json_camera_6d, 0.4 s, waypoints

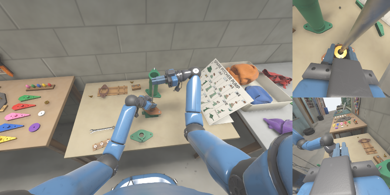R 43 -91 666, -98 19 6, -11 -77 63, 7. L 42 41 828, 54 8 84, 66 59 -48, 41. Base. Camera 786, 0 -63 -78
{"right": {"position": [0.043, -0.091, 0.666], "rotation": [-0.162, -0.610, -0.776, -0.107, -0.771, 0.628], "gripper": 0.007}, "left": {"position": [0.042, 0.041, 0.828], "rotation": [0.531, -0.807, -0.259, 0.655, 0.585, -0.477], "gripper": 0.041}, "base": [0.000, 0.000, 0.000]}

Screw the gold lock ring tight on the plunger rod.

{"right": {"position": [0.043, -0.091, 0.667], "rotation": [-0.171, -0.604, -0.779, -0.111, -0.773, 0.624], "gripper": 0.000}, "left": {"position": [0.042, 0.042, 0.829], "rotation": [0.709, -0.467, -0.528, 0.044, 0.777, -0.628], "gripper": 0.036}, "base": [0.000, 0.000, 0.000]}
